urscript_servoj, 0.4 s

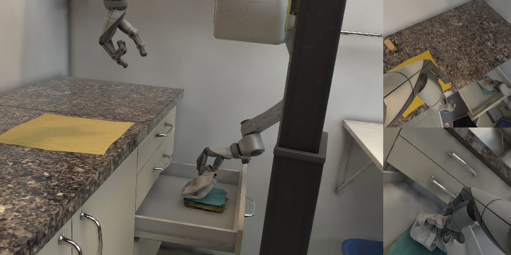R joints -29 17 7 74 131 -33 -124, 260 -376 135, 45 9 -89, 87 17 45, 1, tips 16 37 136, 27 53 135, 5 56 136, -11 52 131. L joints 64 49 -65 126 -105 78 -78, 375 27 610, -51 -38 -77, -82 -4 57, 33, tips 13 -17 134, 16 -84 135, 7 -47 80, -11 -44 71. Torso joints 847. Base. Camera -152 1000 742, 31 -91 -28, -93 -35 8
servoj([-0.5107, 0.3041, 0.1256, 1.2903, 2.2859, -0.5812, -2.1584]) # right
rq_move(251) # right
set_thumb([0.016, 0.037, 0.136]) # right
set_index([0.027, 0.053, 0.135]) # right
set_middle([0.005, 0.056, 0.136]) # right
set_ring([-0.011, 0.052, 0.131]) # right
servoj([1.1205, 0.8555, -1.1267, 2.1978, -1.8391, 1.3592, -1.3542]) # left
rq_move(175) # left
set_thumb([0.013, -0.017, 0.134]) # left
set_index([0.016, -0.084, 0.135]) # left
set_middle([0.007, -0.047, 0.080]) # left
set_ring([-0.011, -0.044, 0.071]) # left
set_torso([0.847])
set_base([0.000, 0.000, 0.0000])

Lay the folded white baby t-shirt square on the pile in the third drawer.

servoj([-0.4989, 0.2826, 0.1633, 1.2361, 2.2865, -0.6363, -2.1994]) # right
rq_move(255) # right
set_thumb([0.020, 0.070, 0.123]) # right
set_index([0.021, 0.038, 0.129]) # right
set_middle([0.005, 0.046, 0.131]) # right
set_ring([-0.011, 0.051, 0.132]) # right
rq_move(174) # left
set_thumb([0.013, -0.016, 0.135]) # left
set_middle([0.007, -0.048, 0.080]) # left
set_ring([-0.011, -0.044, 0.072]) # left
set_base([0.000, 0.000, 0.0003])
